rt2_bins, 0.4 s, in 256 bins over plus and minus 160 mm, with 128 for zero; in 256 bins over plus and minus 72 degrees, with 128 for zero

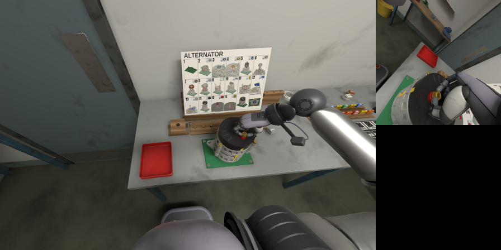R 355 -231 198, 1 0 -100, 34 94 0, 6, tips 14 25 90, 15 51 92, 5 36 57, -8 34 51. Base. Head -6 54. Camera 122 -9 616, 58 -6 -81, -10 -100 0

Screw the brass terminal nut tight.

0 127 128 128 128 129 209 221 128 120 130 127 136 131 128 128 129 128 128 129 128 128 128 128 128
